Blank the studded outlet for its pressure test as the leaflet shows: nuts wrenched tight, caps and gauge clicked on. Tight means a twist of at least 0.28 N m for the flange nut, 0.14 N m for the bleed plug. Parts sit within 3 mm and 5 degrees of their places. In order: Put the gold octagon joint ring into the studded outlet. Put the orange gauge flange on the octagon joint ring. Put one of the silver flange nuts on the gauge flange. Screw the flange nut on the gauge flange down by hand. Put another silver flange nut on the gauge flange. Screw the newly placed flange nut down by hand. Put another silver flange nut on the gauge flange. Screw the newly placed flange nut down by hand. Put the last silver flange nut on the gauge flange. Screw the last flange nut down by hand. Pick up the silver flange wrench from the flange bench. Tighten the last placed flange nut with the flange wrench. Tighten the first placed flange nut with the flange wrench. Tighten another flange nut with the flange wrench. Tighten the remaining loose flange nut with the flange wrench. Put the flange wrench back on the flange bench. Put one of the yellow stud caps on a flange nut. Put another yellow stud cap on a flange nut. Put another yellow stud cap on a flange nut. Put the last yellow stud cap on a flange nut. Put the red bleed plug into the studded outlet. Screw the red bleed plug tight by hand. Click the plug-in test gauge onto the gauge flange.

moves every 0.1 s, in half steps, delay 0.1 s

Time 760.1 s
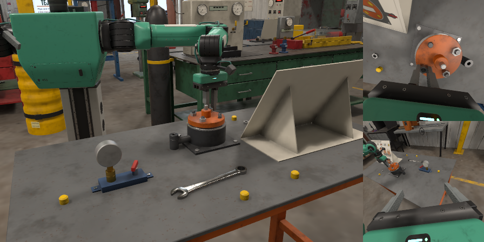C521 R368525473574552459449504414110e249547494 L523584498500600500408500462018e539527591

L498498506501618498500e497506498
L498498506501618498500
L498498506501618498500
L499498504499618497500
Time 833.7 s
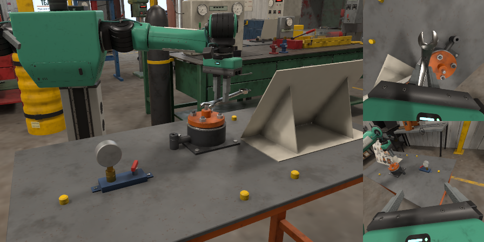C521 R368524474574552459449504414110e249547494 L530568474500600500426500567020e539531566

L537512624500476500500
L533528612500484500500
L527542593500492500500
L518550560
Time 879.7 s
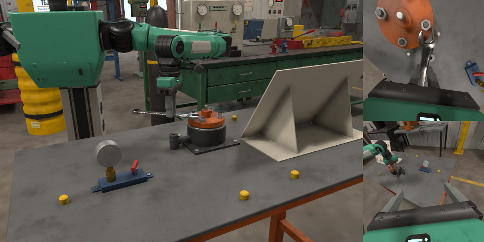C521 R368525473574552459449504414110e249547494 L490581482499600498468498405020e538535563

L522432561503522499500
L536460594501540498500
L544486614501552498500
L544504614500554500500
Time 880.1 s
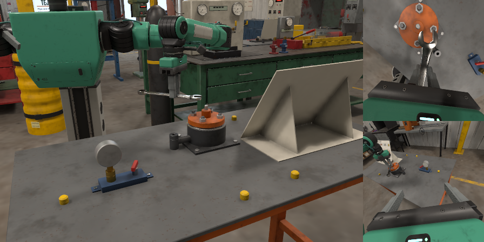C521 R368525473574552459449504414110e249547494 L495568494500600500453500412020e540526575

L534530593500538500500
L524552564500520500500e479452575
L513558535501510498500e490484532
L506550513
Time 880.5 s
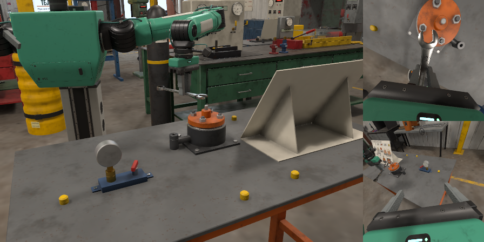C521 R368524474574552458449504414110e249547494 L502574513500600499430499428020e536510600

L499538504
L498528503
L498514503
hold
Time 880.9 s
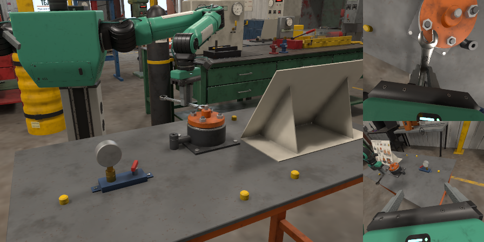C521 R368525473574553459449504414110e249547494 L503583515500600500429500429020e536510600

hold
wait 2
L497498498500498500500
L495500497502494501500
L496500495
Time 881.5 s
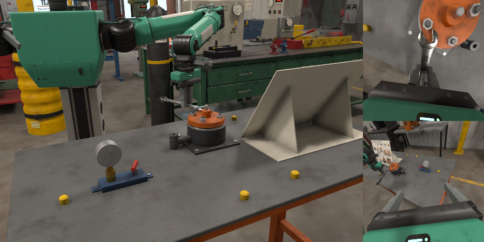C521 R368524474574552459449504414110e249547494 L503585515500600500429500429020e536510600

L499498497
hold
L502496501
L504496505498504499500
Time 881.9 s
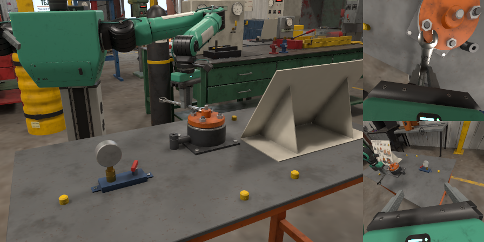C521 R368525473574552459449504414110e249547494 L503585514500600501431500428020e536511599

L506498509498508499500
L508498513500512500500
L512496515500516500500
L514496514500520500500
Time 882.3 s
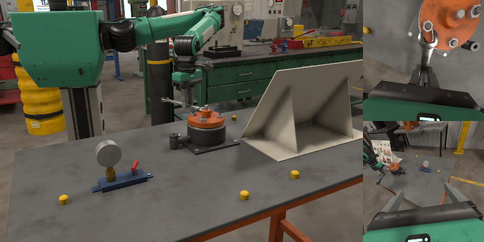C521 R368524474574552459449504414110e249547494 L505585515500600500427500432020e536509601

L514496514500520500500
L514496512501520498500
L512498511501518498500
L510498507501514498500
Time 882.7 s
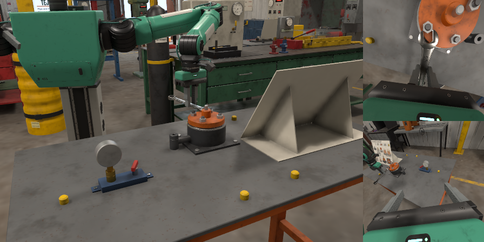C521 R368524474574552459449504414110e249547494 L508585517499600500417499444020e534507604

L507496504500508500500
L504496501
L503496499
L501496498
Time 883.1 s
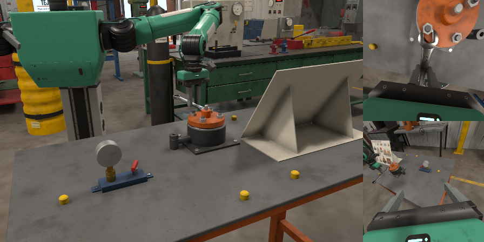C521 R368524474574552459449504414110e249547494 L510585518499600500413499451020e534506605

hold
hold
hold
L501498498
L505498496
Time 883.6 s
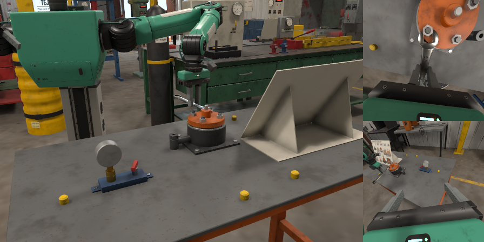C521 R368524474574552459449504414110e249547494 L510585517499600500413499450020e534506605

L507496493
L507496493
L505496496
L503496499498504499500
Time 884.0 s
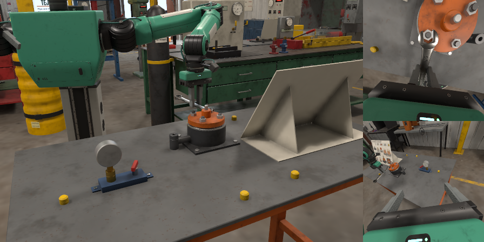C521 R368524474574552459449504414110e249547494 L512585516499600500413499450020e535507603

L507496504499514497500
L513498509501524498500
L519498511500532500500
L521496512500536500500
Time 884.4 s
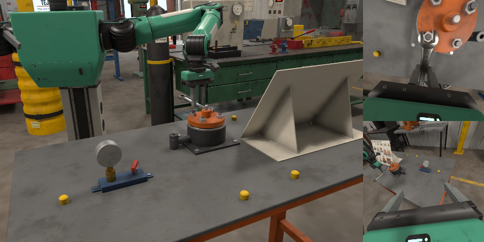C521 R368524474574552459449504414110e249547494 L514585516500600500409500459020e534507604

L522496510501536498500
L523496508499536497500
L523496508499536497500e497502508
L523496506499536497500
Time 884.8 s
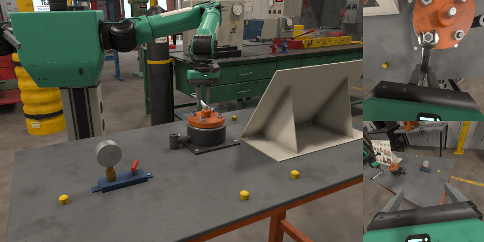C521 R368524474574552459449504414110e249547494 L519585518499600500401499485020e533505607

L524496504501538498500
L525496502501538498500
L524496500499538497500
L526496498499538497500
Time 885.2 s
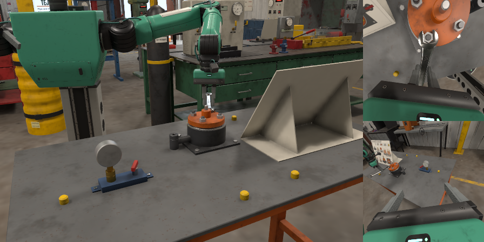C521 R368524474574552459449504414110e249547494 L525585518499600500401499513020e533505608

L524496497499538497500
L525496495501538496500
L524496492501538496500
L526496491499540497500
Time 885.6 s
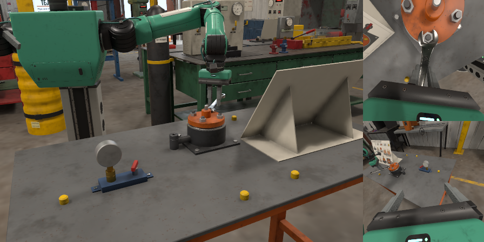C521 R368524474574552459449504414110e249547494 L530585517499600500408499539020e533505607

L525494488499540497500
L523494487501540496500
L523494484499540494500e507518486
L521494483498540496500
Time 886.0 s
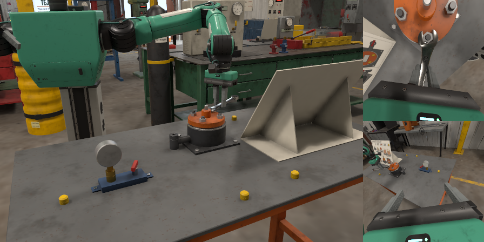C521 R368524474574552459449504414110e249547494 L535586515499600501422498563020e534507605

L521494480499540497500
L521494480499540497500
L520494477498542496500
L518494476498542496500
